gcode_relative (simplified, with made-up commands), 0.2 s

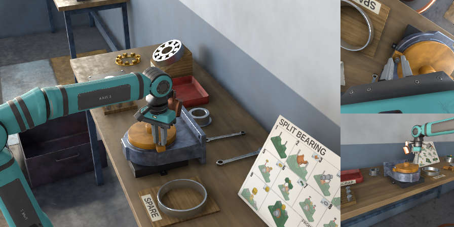R 494 -17 134, 0 0 -100, -41 91 0, 21. Camera -222 -1222 1054, 46 73 -50, 83 -56 -5

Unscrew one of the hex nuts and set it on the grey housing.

G91 G1 X-0.1 Y-0.6 Z0.0 A0.0 B0.1 C-23.8 S21.0
